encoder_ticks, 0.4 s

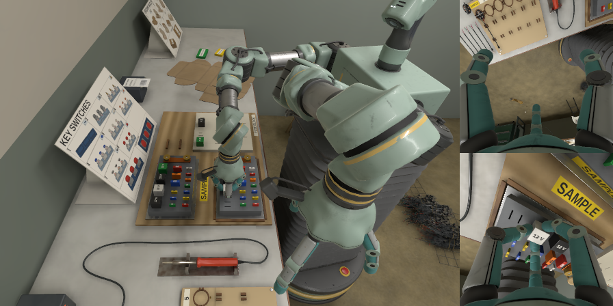R joints 95 -1 -102 81 -112 94 -28, 487 80 64, 0 -1 -100, -17 -98 1, 21, tips 0 -15 143, 18 8 144, -19 8 144. L joints 114 -10 75 86 -59 -141 61, 430 439 353, 0 0 -100, 0 -100 0, 142, tips 0 82 147, 71 -41 147, -71 -41 147. Torso joints 307. Base. Camera 617 605 754, -17 -69 -70, -98 21 4
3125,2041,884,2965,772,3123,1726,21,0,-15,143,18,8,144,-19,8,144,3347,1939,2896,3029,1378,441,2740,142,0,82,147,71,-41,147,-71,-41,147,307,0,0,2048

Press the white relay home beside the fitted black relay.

3156,2066,907,2985,781,3158,1704,29,0,-20,144,22,11,145,-23,10,145,3348,1939,2896,3027,1378,440,2742,142,0,82,147,71,-41,147,-71,-41,147,306,0,0,2048
